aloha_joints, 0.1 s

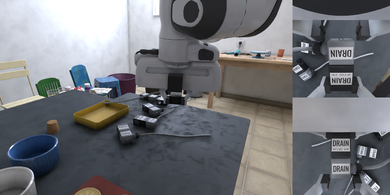R joints -8 38 46 108 3 43 -91, 560 46 105, -24 42 -88, 87 50 0, 38. L joints 48 10 -19 137 14 29 -43, 520 115 103, 6 -10 -99, -87 -50 0, 30. Camera 276 493 269, 63 -70 -34, -74 -67 1
[0.830, 0.166, -0.337, 2.388, 0.238, 0.511, -0.750, 0.37, -0.141, 0.667, 0.806, 1.882, 0.057, 0.752, -1.593, 0.48]

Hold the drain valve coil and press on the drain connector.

[0.830, 0.164, -0.336, 2.390, 0.238, 0.507, -0.752, 0.24, -0.142, 0.668, 0.806, 1.882, 0.057, 0.752, -1.594, 0.48]
